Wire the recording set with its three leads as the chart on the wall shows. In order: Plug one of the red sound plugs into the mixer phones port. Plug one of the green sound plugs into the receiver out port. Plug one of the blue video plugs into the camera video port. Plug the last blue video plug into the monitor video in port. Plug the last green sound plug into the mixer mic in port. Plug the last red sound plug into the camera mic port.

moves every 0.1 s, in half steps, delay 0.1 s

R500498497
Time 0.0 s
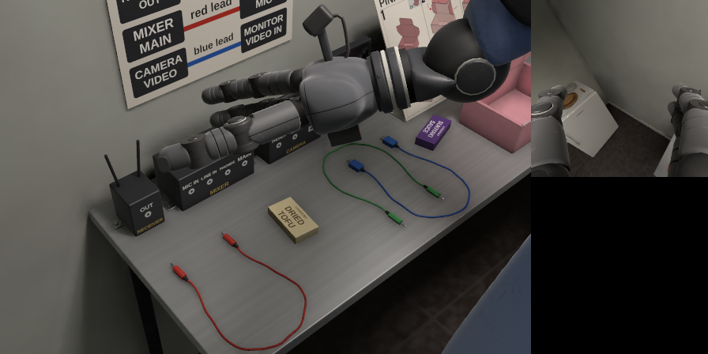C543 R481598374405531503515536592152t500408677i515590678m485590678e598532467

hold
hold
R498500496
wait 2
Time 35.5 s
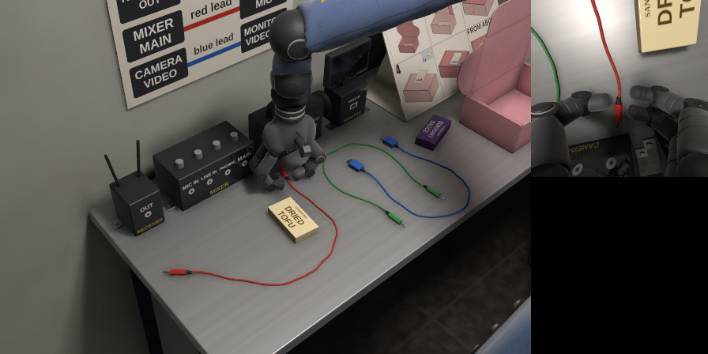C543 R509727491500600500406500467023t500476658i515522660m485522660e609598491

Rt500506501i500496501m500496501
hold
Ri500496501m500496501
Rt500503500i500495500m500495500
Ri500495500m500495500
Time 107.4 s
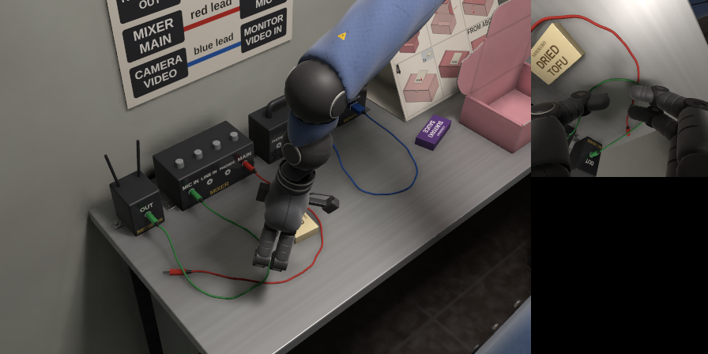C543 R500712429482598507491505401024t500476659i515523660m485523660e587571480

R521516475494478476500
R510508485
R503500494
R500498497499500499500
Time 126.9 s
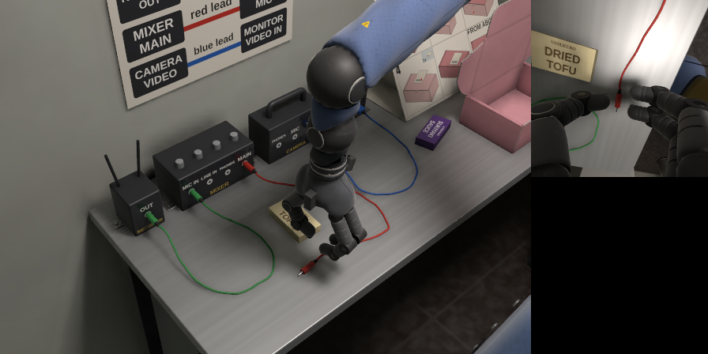C543 R521713435500600500575501434024t500476659i515523660m485523660e603577486

hold
hold
R499520496
R496542493499498501500
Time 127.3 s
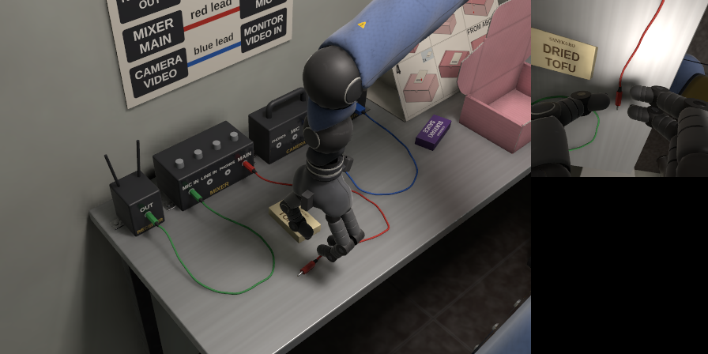C543 R521713435500600500575501433024t500476659i515523660m485523660e601577486

R495552491
R496550493e484540504
R499542493
R499528496
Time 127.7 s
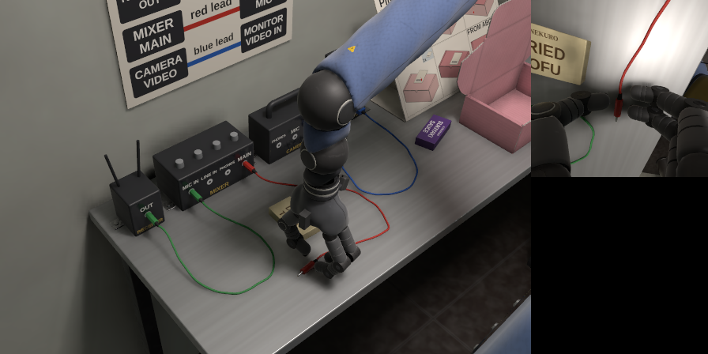C543 R520725434500600499575500434024t500476659i515523660m485523660e598586487

R500514497
hold
hold
R501502499
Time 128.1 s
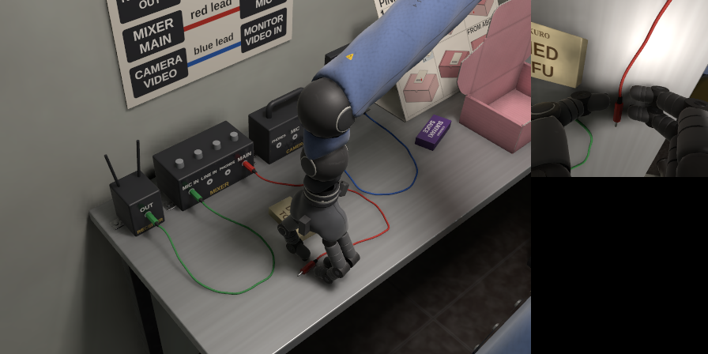C543 R520727434499600500575500434024t500476658i515522659m485522660e597588488

R503500500t500500501i500500502
R503502500
R501504499t500500501i500501502
R501504499
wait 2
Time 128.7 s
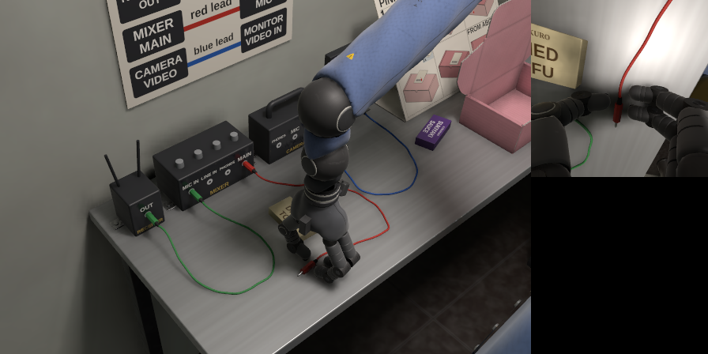C543 R520727434499600500575500434023t500476658i515522659m485522660e598588488

Rt500505500i500496501m500496500
hold
Ri500496501m500496501
Rt500503501i500496501m500496501
Ri500496501m500496501
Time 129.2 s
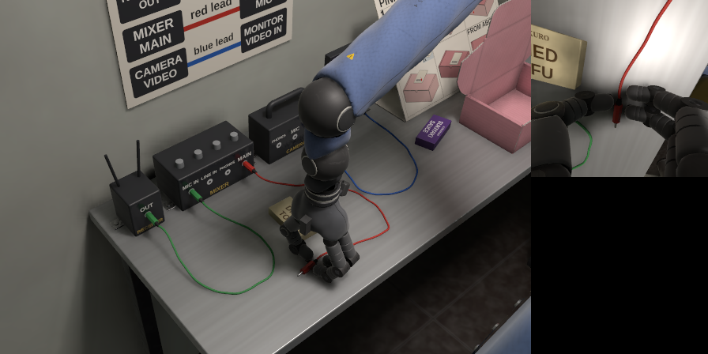C543 R520727434499600499575500434015t500481658i515518659m485518660e598588488

Rt500503501i500496501m500495501
Rt500503500i500496500m500495500
Rt500503500i500496500m500495500
Rt500503500i500496500m500495500
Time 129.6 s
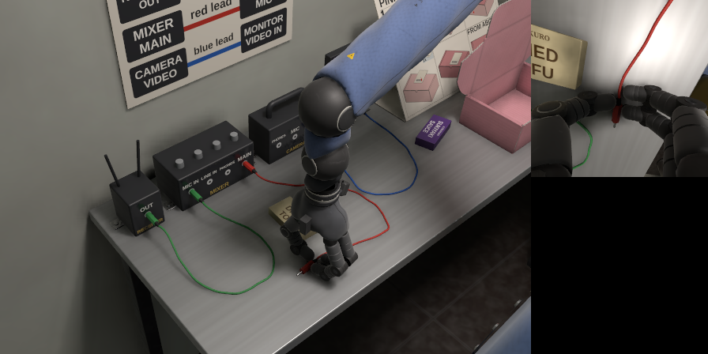C543 R520727434499600499575500434006t500484658i515513659m485513660e598588488

Rt500498501i500496501m500501501
Ri500496501
Ri500496500m500502500
Ri500496501
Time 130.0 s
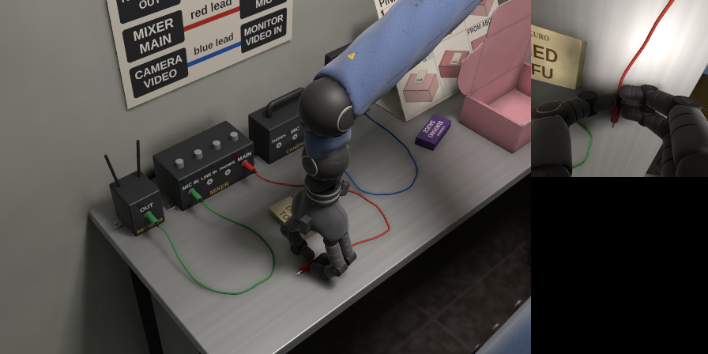C543 R520727434499600499575500434004t500484658i515509659m485512660e598588488

Ri500496501
Ri500496501
Rt500501500i500501500m500499500
Rt500505498i500499499m500497499
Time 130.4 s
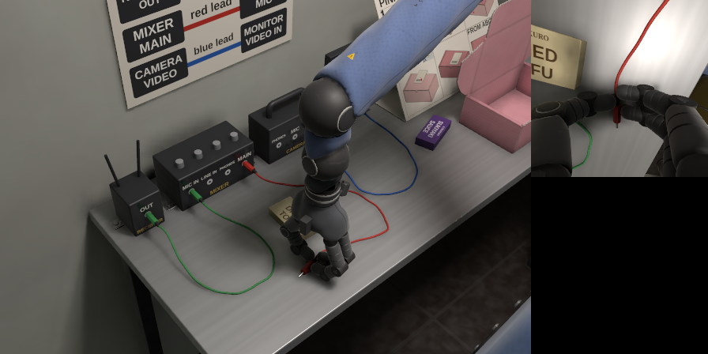C543 R520727434499600499575500434003t500483658i515504659m485513659e598588488

Rt500508497i500497498m500494498
Rt500508497i500495498m500494498
Rm500494498
Rt500507497m500493498
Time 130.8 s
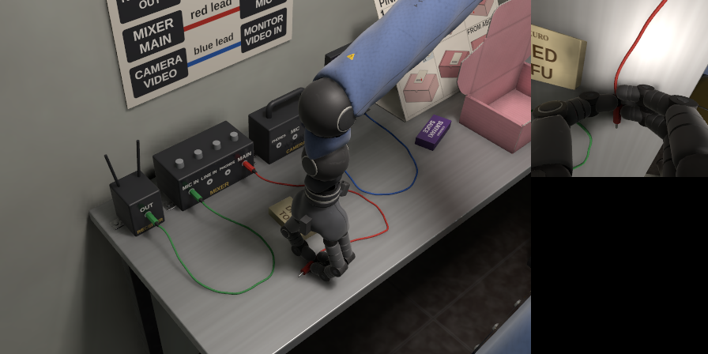C543 R520727434499600499575500434000t500486657i515505658m485512659e598589488

Ri500495498
hold
R499494499
R499476499
R499462499t500506497
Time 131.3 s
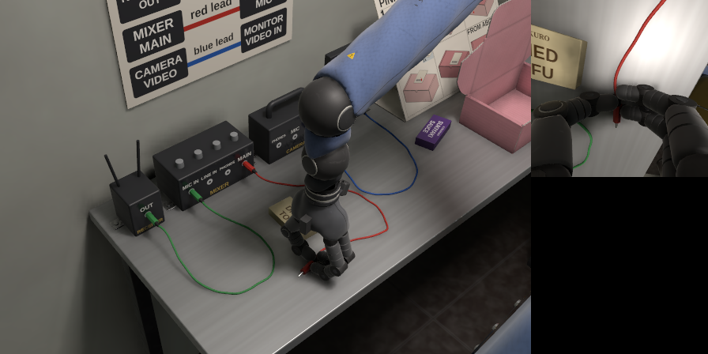C543 R520726434499600499575500434000t500487658i515504659m485512660e598588488

R500456497t500504498i500497499m500495498
R500466497t500503499m500496499
Ri500498499
R499496499
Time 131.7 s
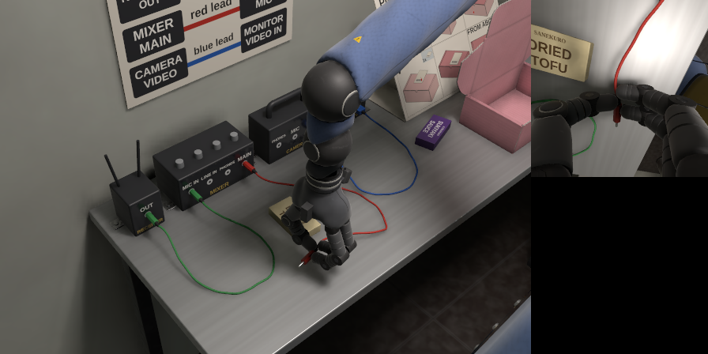C543 R520719434499600500575501434000t500486658i515505660m485512661e600583487

hold
Rt500504498
R501490501503504503500e513492502
R505480511507512510500e535490505
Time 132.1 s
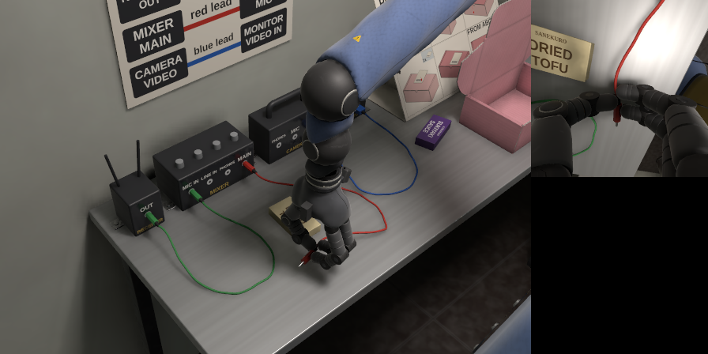C543 R520719434499600500575501434000t500486658i515505660m485512661e600583487

R511466523511524520500e568488511
R516452534513536529500e593484512
R518440546516544534500e604482509
R517440550517548539500t500505498i500496498m500495497e597484505
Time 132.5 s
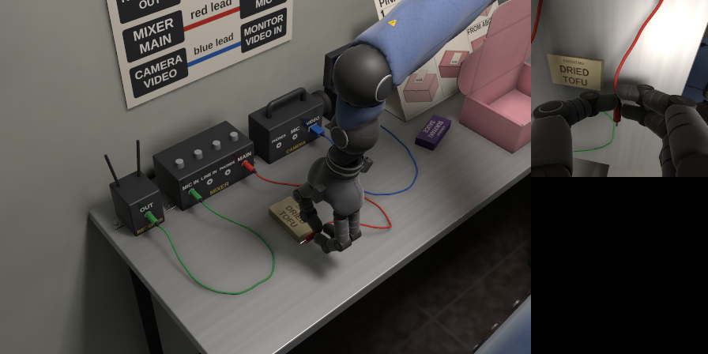C543 R523711441483598510558518420000t500486658i515505660m485512661e613579489

R514444556516552537500t500506497m500494497
R511452564512556533500i500495497m500493496
R507466575505560526500t500507496i500494497m500492496
R504482586495562518500t500508496e542504501
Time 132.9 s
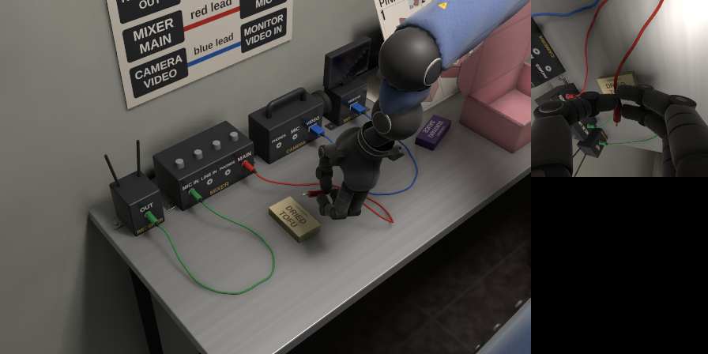C543 R526699455467589530515536408000t500487658i515504660m485512661e630575489

R501500595485562511500m500492496e534508501
R497514599479560504500i500494496e523516504
R492526597477560496500t500507496e491520505
R491534593481560488500t500508496e456518506
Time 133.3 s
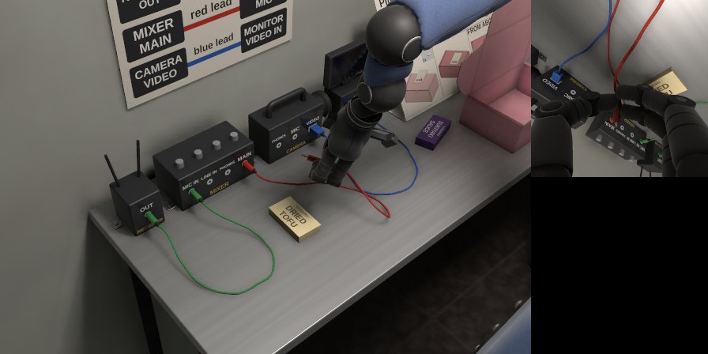C543 R526701477476592532470524408000t500487658i515504660m485512661e636577489

R489538585491558481500t500508495m500491496e415516503
R488540569501552472500e376510496
R488540555507548466500
R487538548513544464500
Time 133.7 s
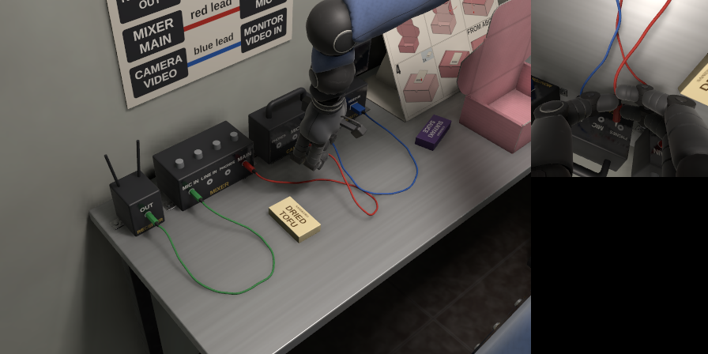C543 R525710495503595531438526426000t500487658i515504660m485512661e619579489

R490534536514536465500e347522471
R491524525512526472500e368504464
R495512513508516482500e409496470
R497502503e455500484
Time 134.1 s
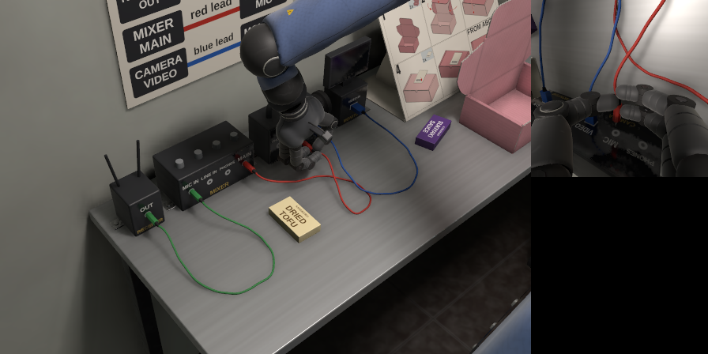C543 R524717503531589533429545445000t500487658i515504660m485512661e590582484

Rt500507496i500494497m500493496
Rt500506497i500495498m500493497
R500498497501500499500t500504498i500497498m500495498
hold
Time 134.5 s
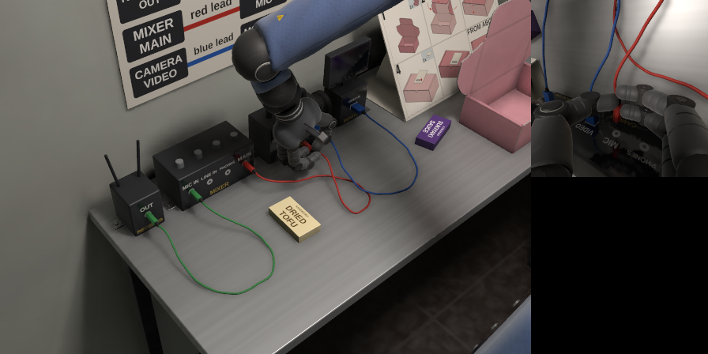C543 R524717503533588533429547447000t500487659i515504661m485512661e584581482

hold
R493490501499494499500e493492496
R487486507499490499500e485480490
R488490505e483480488
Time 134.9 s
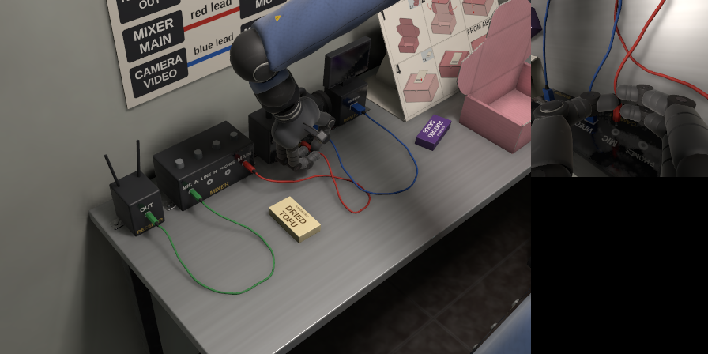C543 R523716504533588534431547445000t500487659i515504660m485512661e583580482

R494498503e485486490
R498502504e488490493
R498500504e488490493
R497502503e486490491
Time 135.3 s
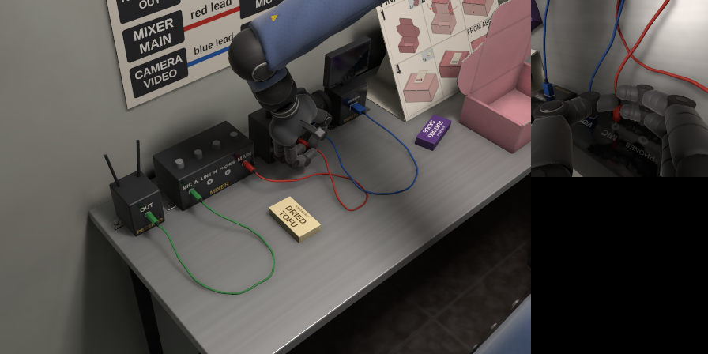C543 R522716505533588534432547444000t500487659i515505661m485512661e580576479

R497502503e486492491
R497500503e490498495
R496496504
R494496505t500506497i500495497m500494497
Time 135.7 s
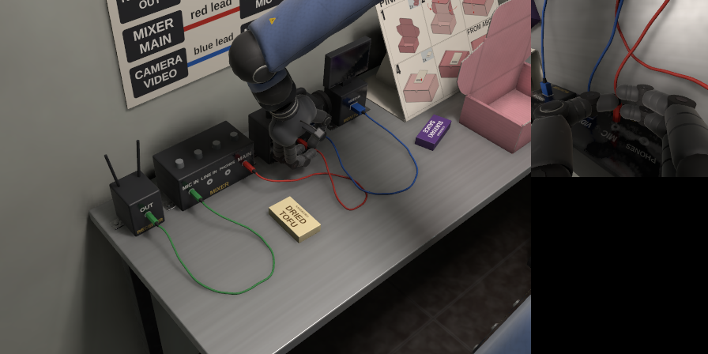C543 R522717506533588534432547444000t500487659i515505661m485512661e577573477

Rm500493497
Rt500507496i500494496m500492496
R497496500t500508496i500493496
Rt500509495m500491495
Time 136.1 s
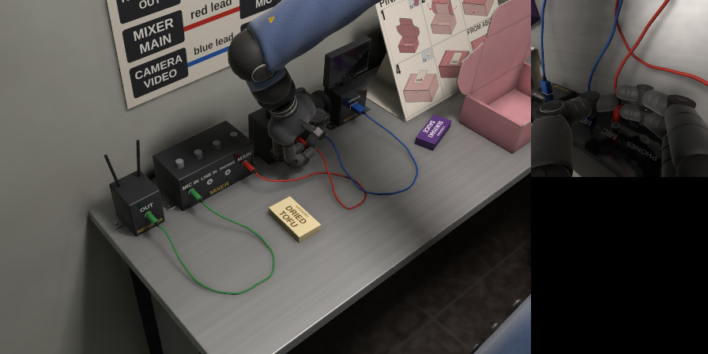C543 R521717507533588534432547444000t500487659i515504660m485512661e577573477

hold
Rt500510494i500492495m500490495
Rt500515491i500488492m500486493
Rt500516490i500487491m500486492
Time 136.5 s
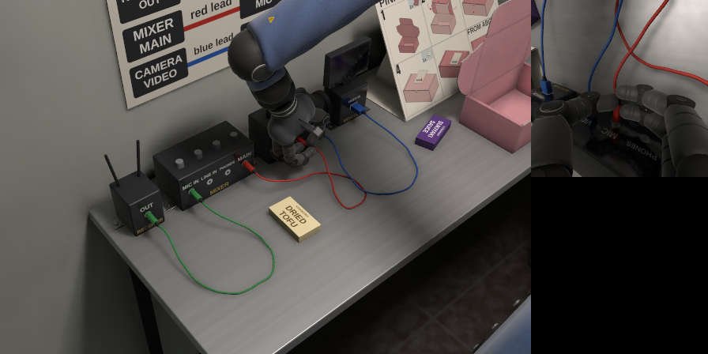C543 R521717507533588534432547444000t500487658i515504660m485512660e577573477

R496496504
R491496508m500485492
R490496510499500499500
R491496511
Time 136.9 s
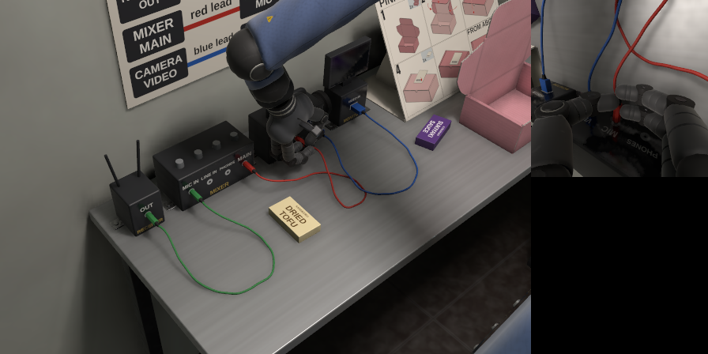C543 R520717508533588534432547443000t500488658i515504660m485511660e576573477

R488496514
R488496514
hold
hold
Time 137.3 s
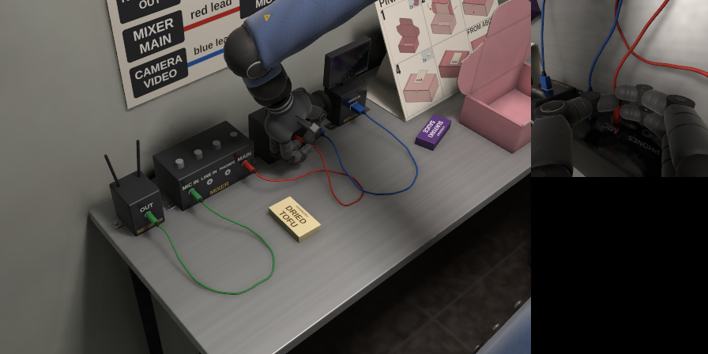C543 R520717509533588534433547443000t500488658i515504660m485512660e576574477

R497496503
R502496496
R502498496
hold
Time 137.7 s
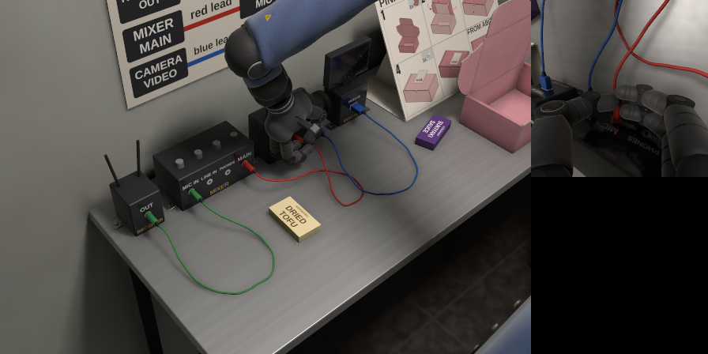C543 R520717509533588534433547443000t500488658i515504660m485511660e576574477

R500496497
hold
Rm500486492
Rt500509493i500495494m500491494
Rt500498498i500508498m500503498
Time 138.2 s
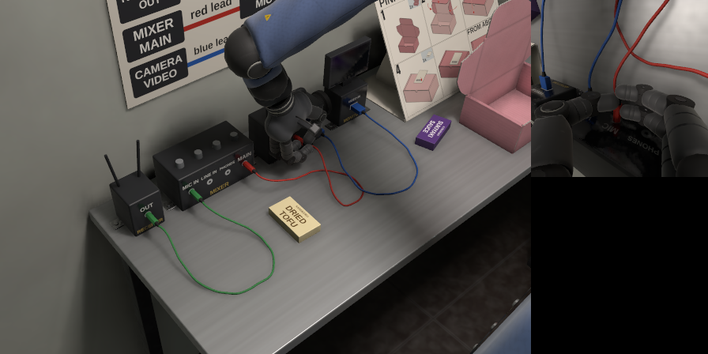C543 R520717509533588534433547443000t500488658i515504660m485511660e576574477

Rt500489501i500517500m500510500
Rt500487502i500519500m500511500
Rt500489501i500514501m500510501
Rt500496500i500506501m500504500
